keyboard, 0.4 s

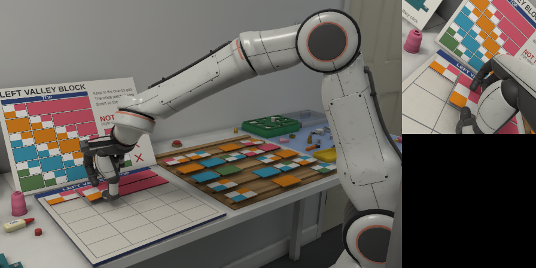R -251 454 937, -7 99 10, -62 -12 77, 26, tips 24 33 156, 24 97 156, 9 63 91, -14 59 82, -31 59 74. Base. Camera 479, 1 30 96, 100 -2 0

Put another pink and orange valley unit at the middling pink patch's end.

> f8 w1 x15
